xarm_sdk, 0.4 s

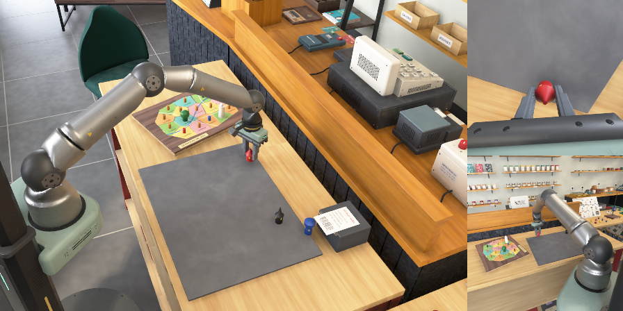R 609 -346 51, 0 0 -100, 21 98 0, 31. Base. Camera -535 -923 1134, 66 37 -65, 50 -87 1
arm.set_servo_cartesian([609.3, -345.6, 50.9, -179.8, 0.0, 168.0])
arm.set_gripper_position(241)
base.move(0.0, 0.0, 0.0)

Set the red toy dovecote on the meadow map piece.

arm.set_servo_cartesian([617.7, -256.7, 76.9, -180.1, -0.5, 170.3])
arm.set_gripper_position(164)
base.move(-0.1, -0.1, 0.0)
